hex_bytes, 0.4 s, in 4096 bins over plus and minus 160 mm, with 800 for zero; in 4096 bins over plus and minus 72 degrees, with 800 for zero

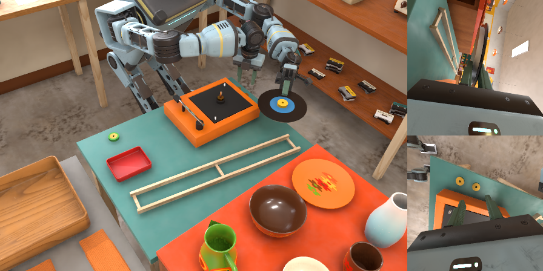R 194 935 1215, 0 100 1, 93 0 -37, 45. L 320 898 1080, -27 1 -96, 1 -100 -1, 13. Camera 1030, 2 72 69, 100 -3 0

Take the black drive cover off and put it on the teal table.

4AB6756317F77F99D58917FF800800800800800FFF
